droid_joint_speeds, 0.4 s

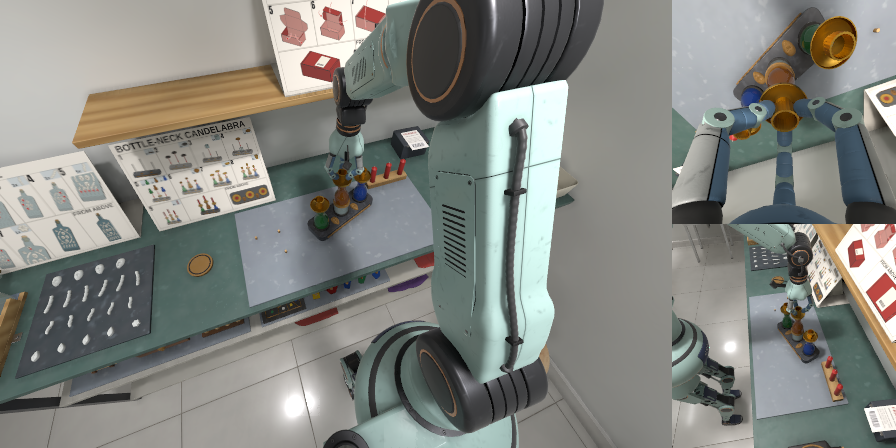R joints 3 25 97 5 51 -45, 513 -11 225, 3 6 -100, 78 63 6, 23, tips 0 -19 146, 18 10 146, -16 11 146. Torso joints 306. Base. Head -20 57. Camera 35 186 746, 51 -19 -84, -35 -94 0

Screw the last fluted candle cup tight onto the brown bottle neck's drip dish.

[0.00, 0.00, 0.01, 0.01, -0.01, 2.23, 0.94, 0.000, 0.000, 0.000, -0.002, 0.000, -0.001, -0.001, -0.003, 0.001, 0.000, 0.000, 0.000, 0.000, 0.00, 0.00]
